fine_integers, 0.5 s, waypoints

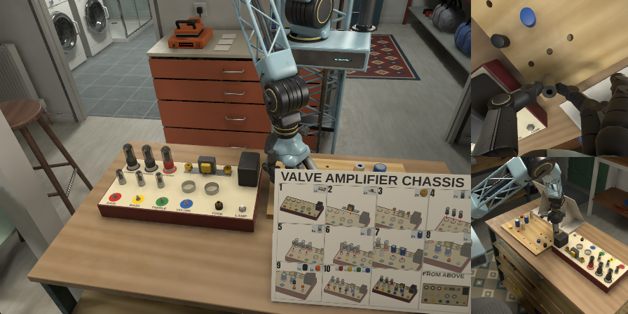R 685 45 76, 3 5 -100, 43 90 6, 20, tips 0 -23 174, 30 115 165, 0 20 176, -30 115 165. Base. Camera 1363 160 708, -74 -29 -61, -33 94 -5
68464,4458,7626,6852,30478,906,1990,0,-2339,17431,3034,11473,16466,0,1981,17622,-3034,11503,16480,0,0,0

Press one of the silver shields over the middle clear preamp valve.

68522,4388,12342,6851,30475,904,488,0,585,16023,3034,9914,17459,0,-2252,15250,-3034,10068,17393,-14,0,0
